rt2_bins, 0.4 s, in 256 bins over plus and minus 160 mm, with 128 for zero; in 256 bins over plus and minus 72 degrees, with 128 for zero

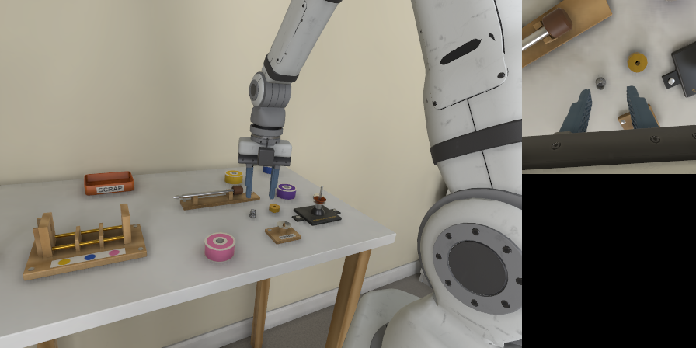R 438 -248 61, 0 0 -100, -82 -58 0, 42. Base. Camera 150 290 324, 45 -83 -34, -86 -50 9

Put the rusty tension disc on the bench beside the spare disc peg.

0 80 87 157 128 128 116 155 128 128 128
